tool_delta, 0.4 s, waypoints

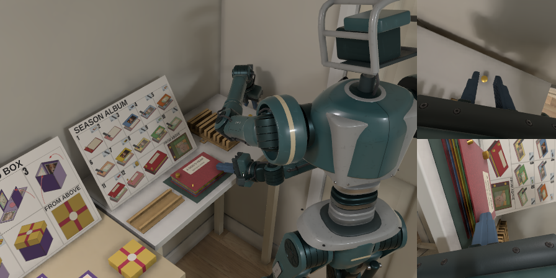R 38 1112 1263, -81 29 51, -25 -96 15, 0. L 167 1089 1614, 22 90 37, 87 -1 -50, 28. Base. Camera 1155, 0 62 79, 100 0 0

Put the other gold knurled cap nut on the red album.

R500499501500500500500 L479499545500500500500 B500500500
